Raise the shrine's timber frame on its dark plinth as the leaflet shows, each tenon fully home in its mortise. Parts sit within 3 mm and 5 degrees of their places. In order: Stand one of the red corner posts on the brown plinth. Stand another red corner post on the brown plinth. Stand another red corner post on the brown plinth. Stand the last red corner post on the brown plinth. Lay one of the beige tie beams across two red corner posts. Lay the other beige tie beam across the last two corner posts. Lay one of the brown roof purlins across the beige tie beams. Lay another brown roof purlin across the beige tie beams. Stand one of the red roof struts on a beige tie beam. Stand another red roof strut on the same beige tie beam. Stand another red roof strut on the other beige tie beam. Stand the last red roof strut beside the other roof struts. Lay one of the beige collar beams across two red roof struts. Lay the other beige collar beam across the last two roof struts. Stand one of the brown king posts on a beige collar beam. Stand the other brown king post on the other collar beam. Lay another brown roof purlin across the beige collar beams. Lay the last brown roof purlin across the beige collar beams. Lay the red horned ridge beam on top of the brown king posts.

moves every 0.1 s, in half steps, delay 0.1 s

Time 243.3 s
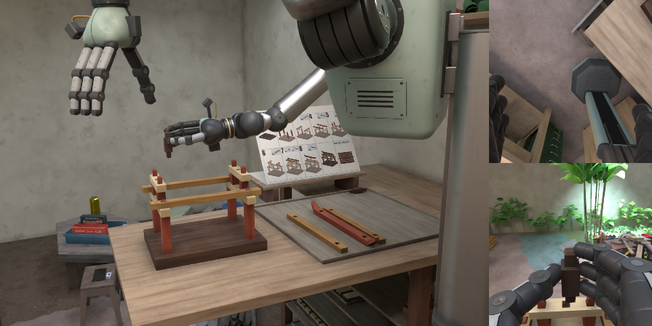C514 R443557557405509471470492595014t500483644i523512646m500516647r477514646e571510601 L446517441500600501548500588126t500576645i523426647m500426647r477426647e487428377

R467538478t500514494m500487494e451530479
R483532485
R493524493
R500514498
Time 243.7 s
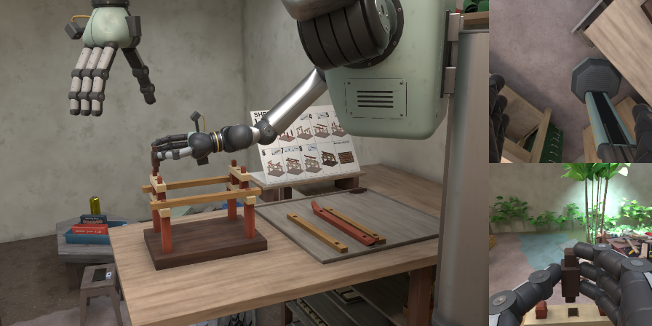C514 R438565554405510471470492595014t500483644i523512646m500515646r477514646e564515598 L446517441500600501548499588126t500576645i523426647m500426647r477426647e487428377

hold
hold
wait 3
R502500500
R504500501
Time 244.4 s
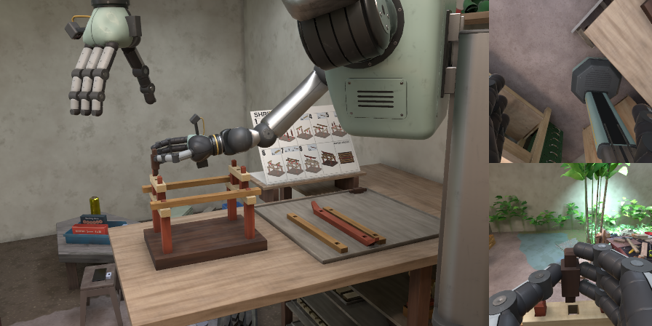C514 R438565554405510471470492595014t500483644i523512646m500515646r477514646e564516597 L446517441500600501548499588126t500576645i523426647m500426647r477426647e487428377

hold
hold
hold
hold
R502502500
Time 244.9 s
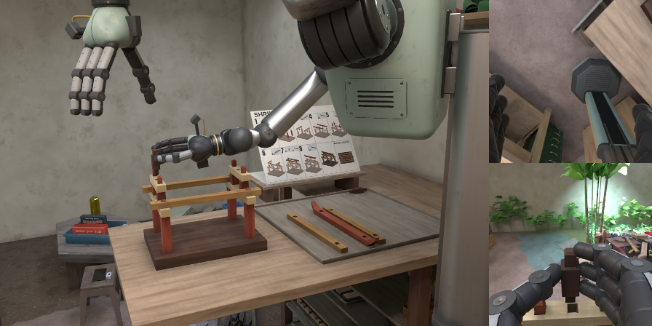C514 R438566554405510471470492595014t500483644i523512646m500515646r477514646e564516597 L446517441500600501548499588126t500576645i523426647m500426647r477426647e487428377

R502504502
R502506502502500500500
R502506502
R502506502
